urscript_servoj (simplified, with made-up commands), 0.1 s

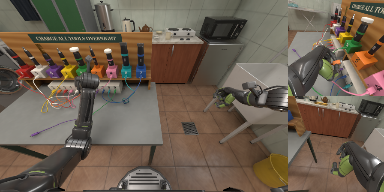R joints -9 127 -23 119 50 0 103, 439 -374 166, 16 43 -89, 96 -26 4, 16, tips 17 25 107, 17 69 108, 7 43 74, -10 40 66, -21 39 59. L joints 34 13 -8 107 -28 -98 96, 586 339 186, 73 2 -69, 0 -100 -3, 3, tips 17 -33 107, 18 -58 110, 7 -45 63, -10 -43 56, -22 -42 51. Torso joints 386. Base. Head 0 46. Camera 102 -2 556, 70 0 -72, 0 -100 0
right: servoj([-0.1559, 2.2181, -0.4071, 2.0751, 0.8699, 0.0073, 1.7962])
right: rq_move(213)
right: set_thumb([0.017, 0.025, 0.107])
right: set_index([0.017, 0.069, 0.108])
right: set_middle([0.007, 0.043, 0.074])
right: set_ring([-0.010, 0.040, 0.066])
right: set_little([-0.021, 0.039, 0.059])
left: servoj([0.5993, 0.2183, -0.1372, 1.8724, -0.4814, -1.7177, 1.6675])
left: rq_move(247)
left: set_thumb([0.017, -0.033, 0.107])
left: set_index([0.018, -0.058, 0.110])
left: set_middle([0.007, -0.045, 0.063])
left: set_ring([-0.010, -0.043, 0.056])
left: set_little([-0.022, -0.042, 0.051])
set_torso([0.386])
set_base([0.000, 0.000, 0.0000])
set_head([0.0004, 0.8011])

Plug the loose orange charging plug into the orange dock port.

right: servoj([-0.1540, 2.2176, -0.4089, 2.0758, 0.8695, 0.0077, 1.7956])
right: set_thumb([0.016, 0.025, 0.106])
right: set_index([0.017, 0.070, 0.108])
right: set_little([-0.021, 0.040, 0.059])
left: servoj([0.7031, 0.2042, -0.1609, 1.6917, -0.4685, -1.7724, 1.6173])
left: rq_move(255)
left: set_thumb([0.020, -0.051, 0.097])
left: set_index([0.022, -0.039, 0.097])
left: set_middle([0.007, -0.044, 0.063])
set_base([0.000, 0.000, -0.0002])
set_head([-0.0017, 0.7997])
